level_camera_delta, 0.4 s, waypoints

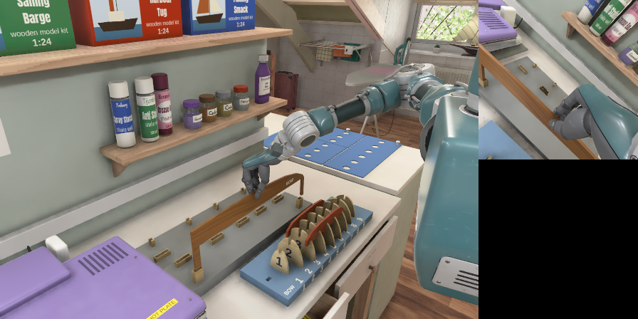R 42 492 839, -5 100 -6, -88 -1 48, 0, tips 17 38 125, 20 55 127, 4 52 124, -12 48 122, -29 59 109. Base. Camera 686, 0 42 91, 100 0 0

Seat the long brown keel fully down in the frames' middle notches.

R511460502498478500501t499524490i500489496m500497499r501497498l500499500 B500500500
